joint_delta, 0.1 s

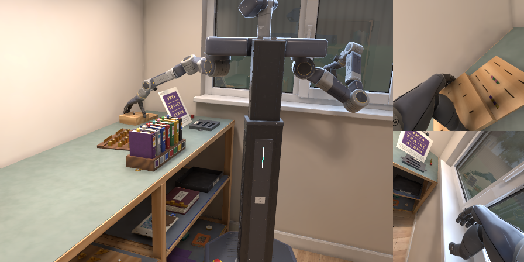R joints 99 63 -42 107 99 -105 -37, 324 -414 291, 14 0 -99, 78 62 11, 50, tips 15 14 124, 21 79 125, 4 79 125, -13 80 122, -27 82 109. L joints 30 83 122 39 -108 -28 -7, 506 697 40, -1 1 -100, -47 -88 -1, 96, tips 14 22 118, 20 -113 120, 3 -112 121, -13 -112 120, -28 -106 101. Torso joints 632. Base. Camera -1735 274 590, 96 2 -28, 2 -100 2

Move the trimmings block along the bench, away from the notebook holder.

R500500500499500500500501t500500500i500501500m500500500r500500500l500500500 L485499496499502497507500t498481506i501520506m500508502r501513504l499498499 B500500500
